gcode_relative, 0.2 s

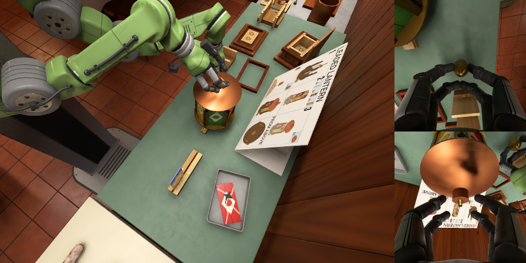R 564 335 247, 56 32 -77, -50 87 0, 52, tips 18 -33 147, 18 35 146, -18 29 147, -18 -29 147. L 469 493 56, 0 1 -100, -97 23 0, 20, tips 18 19 145, 18 -17 145, -18 -6 141, -18 5 141. Base. Camera 692 -45 703, -21 37 -91, 88 47 -1

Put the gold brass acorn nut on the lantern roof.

T1 G91 G1 X-15.3 Y-14.5 Z21.4 A0.0 B0.0 C0.0 S47.6
T1 M100 (thumb) -0.5 1.0 0.1
T1 M100 (index) 0.0 -2.5 0.1
T2 G91 G1 X3.4 Y-5.9 Z47.5 A0.0 B0.1 C2.4 S5.4
